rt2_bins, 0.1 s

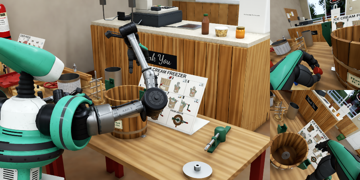R 554 -268 381, 0 0 -100, 100 0 0, 96, tips 15 -12 123, 21 106 124, 4 106 125, -13 107 122, -28 104 102. L 577 2 128, 36 -42 -83, -93 -24 -28, 16, tips 14 -31 124, 24 -61 126, 6 -62 125, -10 -43 56, -22 -41 51. Base. Camera -833 -805 846, 87 34 -36, 35 -94 -4

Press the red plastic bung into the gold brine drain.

0 128 128 128 128 128 128 0 128 128 128 128 128 128 128 128 128 128 128 128 128 128 128 121 123 130 111 120 136 253 128 128 128 128 128 128 128 128 128 128 128 128 128 128 128 128 128 128
